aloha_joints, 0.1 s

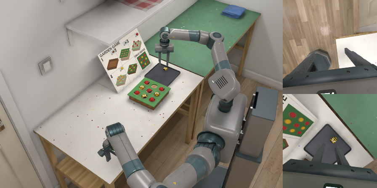R joints 111 70 -103 93 -82 96 -92, 558 -536 75, 0 1 -100, -91 -40 0, 42. L joints -24 115 40 119 117 -90 -61, 446 410 172, 0 0 -100, 97 -24 0, 128. Torso joints 503. Base. Camera 26 1073 1390, 29 -66 -69, -92 -39 -2
[-0.415, 2.013, 0.704, 2.073, 2.038, -1.577, -1.067, 1.00, 1.936, 1.230, -1.795, 1.621, -1.438, 1.683, -1.602, 0.33, 0.503, 0.000, 0.000, 0.000]

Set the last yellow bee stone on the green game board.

[-0.415, 2.014, 0.704, 2.072, 2.038, -1.578, -1.067, 1.00, 1.929, 1.258, -1.801, 1.592, -1.461, 1.682, -1.656, 0.33, 0.503, 0.000, 0.000, 0.000]
